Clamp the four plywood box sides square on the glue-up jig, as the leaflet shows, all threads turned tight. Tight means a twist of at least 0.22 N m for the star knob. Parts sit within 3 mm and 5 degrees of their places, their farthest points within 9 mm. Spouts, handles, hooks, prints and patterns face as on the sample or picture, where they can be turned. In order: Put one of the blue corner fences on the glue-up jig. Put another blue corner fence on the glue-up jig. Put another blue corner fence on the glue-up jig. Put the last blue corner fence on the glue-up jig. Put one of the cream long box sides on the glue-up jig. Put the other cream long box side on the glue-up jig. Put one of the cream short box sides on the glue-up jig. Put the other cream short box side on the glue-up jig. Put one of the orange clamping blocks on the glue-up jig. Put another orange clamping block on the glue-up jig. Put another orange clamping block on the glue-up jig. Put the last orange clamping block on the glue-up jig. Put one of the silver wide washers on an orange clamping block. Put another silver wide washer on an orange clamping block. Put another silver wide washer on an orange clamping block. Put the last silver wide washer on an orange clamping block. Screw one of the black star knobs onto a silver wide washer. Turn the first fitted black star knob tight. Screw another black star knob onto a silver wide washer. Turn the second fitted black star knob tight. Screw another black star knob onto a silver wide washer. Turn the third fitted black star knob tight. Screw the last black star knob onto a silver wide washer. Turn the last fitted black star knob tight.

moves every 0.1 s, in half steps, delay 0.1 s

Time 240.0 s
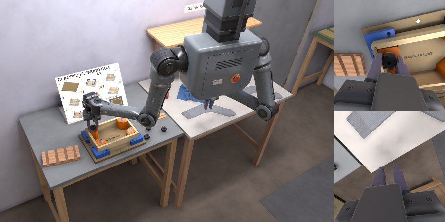C540 R590816640500600500598500520022e654759576 L419830592500600500600500498033e498768558

L500500503500618500500
L500502503500618500500
L500500503500616500500
L502500501500616500500e479496494
L502500501500618500500e495500496
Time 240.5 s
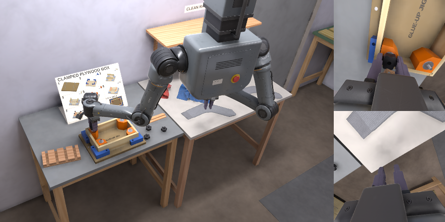C540 R590816640500600500598500520022e654759576 L419830592500600500542500409033e490766557

L502500501500618500500e500502500
L502500501500618500500e503502500
L502500501500610500514e501502498
L502500501500568500500
hold
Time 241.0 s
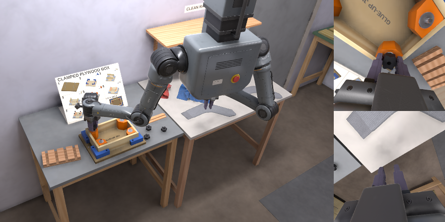C540 R590816640500600500598500520022e654760576 L419830592500600500449500414033e490767556

hold
hold
L498500499500500500500
hold
hold
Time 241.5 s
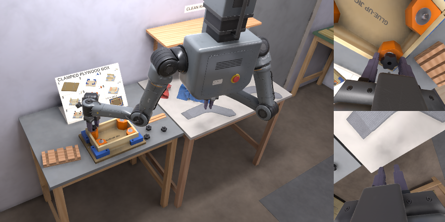C540 R590816640500600500598500520022e654759576 L419830592500600500447500415047e490766556

hold
L500500500500450500500
L500500500500400500500
L503502500500384500500
L502500501500384500500
L499500502500382500500
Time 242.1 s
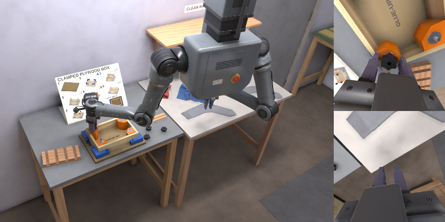C540 R590816640500600500598500520022e654759576 L419830592500600500516500401047e496768558

L499500502499382502500
L501500498499384502500
L501500498500384500500
L498500499500382500500
L497500500499384502500
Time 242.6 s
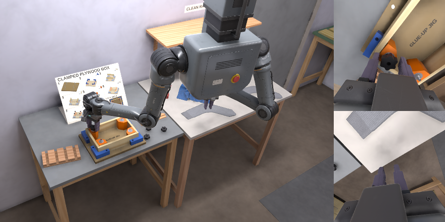C540 R590816640500600500598500520022e654759576 L419830592500600500596500471047e501769557

L500500500499384502500
L500500500500382500500
L500500500500382500500
L500500500500384500500
L498500499500384500500
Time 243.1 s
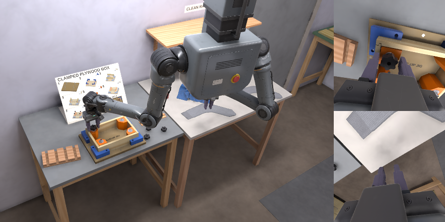C540 R590816640500600500598500520022e654759576 L419830592500600500567500574047e502769557

L500500500500382500500
L500500500500384500500
L500500500500384500500
L500500500500384500500
L498498499500382500500e478494518
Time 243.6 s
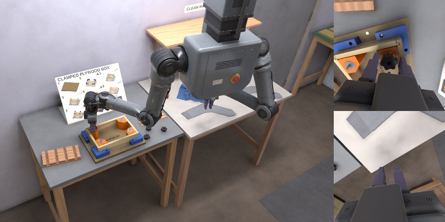C540 R590816640500600500598500520022e654759576 L419830592500600500463500593047e500768560

L498500499500382500500
L500500500500384500500
L503500500498384499500
L502500501498384499500e484494513
L499500502500384500500e495498503
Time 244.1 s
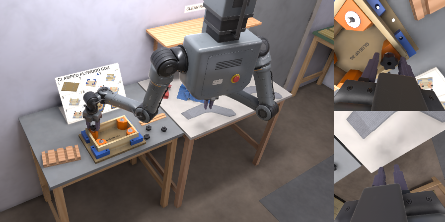C540 R590816640500600500598500520022e654759576 L419830592500600500402500518047e495767566

L500500497500384500500e500500497
L501500498500382500500e498500499
L500500500500390500460e500500500
L499500502500432500460
L500500500500476500460
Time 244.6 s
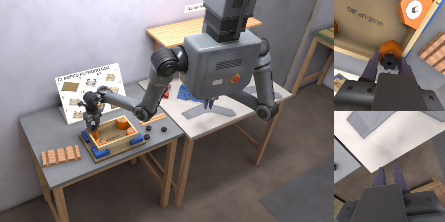C540 R590816640500600500598500520022e654760576 L419830592500600500439500421047e495767566

hold
L500500500500500500463
hold
hold
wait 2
L500500500500550500500
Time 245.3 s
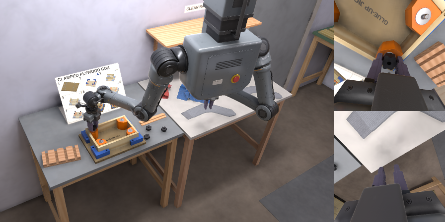C540 R590816640500600500598500520022e654760576 L419830592500600500448500415033e494767567

L500500500500600500500
L500500500500614500500
L500500500500616500500
L500500500500618500500
L500500500500618500500
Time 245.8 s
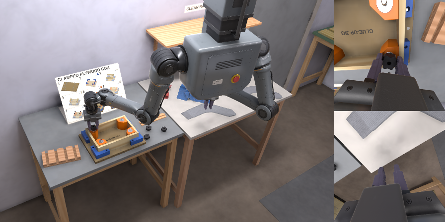C540 R590816640500600500598500520022e654760576 L419830592500600500402500478033e498768561

L500500500500616500500
L500500500500616500500
L500500500499616502500
L500500500499614502500
L500500500499614502500
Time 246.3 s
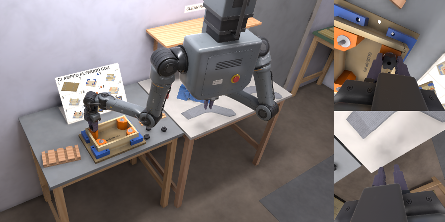C540 R590816640500600500598500520022e654760576 L419830592500600500437500578033e502769558

L499500502499616502500
L499500502499616502500
L499500502499616502500
L499500502500616500500
L499500502500614500500
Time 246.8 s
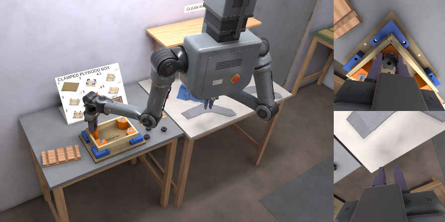C540 R590816640500600500598500520022e654760576 L419831592500600500551500586033e502769557

L499500502500616500500
L499500502500616500500
L499500502500616500500e476496498
L500500503500616500500
L500500503500614500500
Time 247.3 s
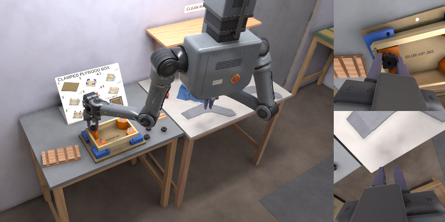C540 R590816640500600500598500520022e654759576 L419831592500600500600500493033e497768557

L500500503500614500500
L500500503500616500500
L502500501500616500500e474494494
L502500501500616500500e488498496
L502500501500614500500e497500500
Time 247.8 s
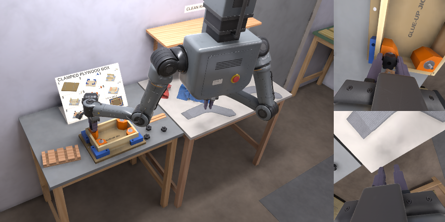C540 R590816640500600500598500520022e654760576 L419831592500600500549500413033e491767556

L502500501500604500500e502500501
L502500501500590500500e503500503
L502500501500576500500e502500501
L502500501500562500500e503500503
L502500501500550500500
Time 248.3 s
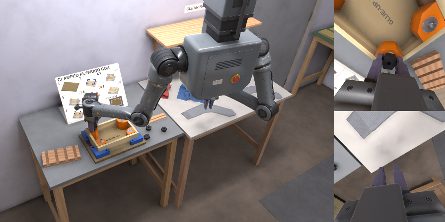C540 R590816640500600500598500520022e654760576 L419831592500600500460500408033e490767556

L500500500500540500500e497498500
L500500500500526500500
hold
hold
L500500500500504500514
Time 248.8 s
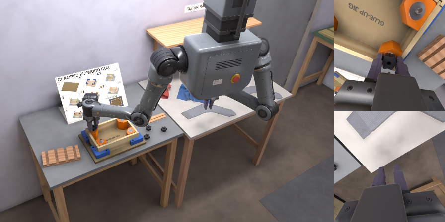C540 R590816640500600500598500520022e654760576 L419831592500600500436500423033e490767556

hold
hold
hold
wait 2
L500500500500498500500
L500496500500488500500
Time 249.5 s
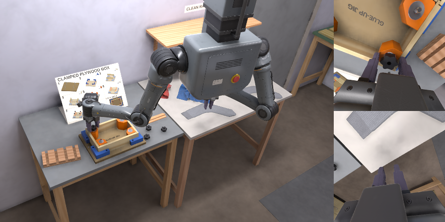C540 R590816640500600500598500520022e654760576 L419831592500600500435500424047e490767556

L502488501500474500500
L502478501500448500500
L500470500500424500500
L500468500500408500500
L500468500500398500500
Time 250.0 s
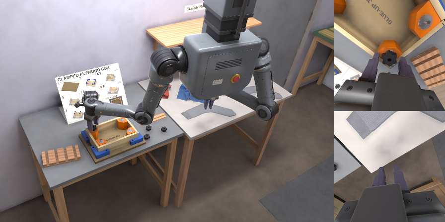C540 R590816640500600500598500520022e654760576 L419825592500600500477500403047e497768563

L500476500500394500500
L500486500500396500500
L500494500500400500500
L500498500500404500500
L500500500500418500500
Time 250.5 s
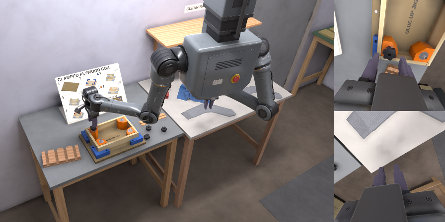C540 R590816640500600500598500520022e654760576 L419821592500600500568500427047e502768562

L500500500500438500500
L500500500500458500500
L499500502500476500500
L498500499500488500500
L500500500
